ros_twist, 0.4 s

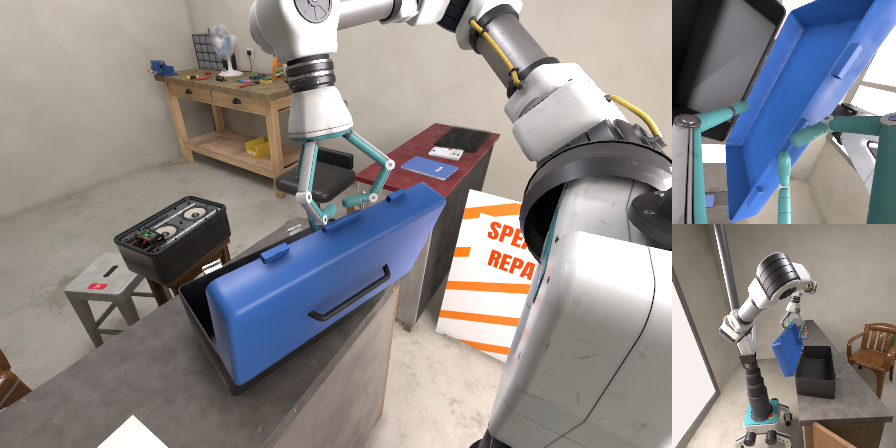R 315 -47 301, -25 7 -97, -93 27 26, 53, tips 0 -67 200, 14 8 146, -13 8 146. Base. Camera 97 286 584, 47 -69 -55, -83 -56 -1

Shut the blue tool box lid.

twist: {linear: {x: -0.116, y: 0.033, z: -0.048}, angular: {x: -0.01, y: -0.01, z: 0.00}}
gripper: {position: 0.053}
thumb: {thumb_x: 0.000, thumb_y: 0.000, thumb_z: 0.000}
index: {index_x: 0.000, index_y: 0.000, index_z: 0.000}
middle: {middle_x: 0.000, middle_y: 0.000, middle_z: 0.000}
cmd_vel: {linear: {x: 0.000, y: 0.000}, angular: {z: 0.000}}
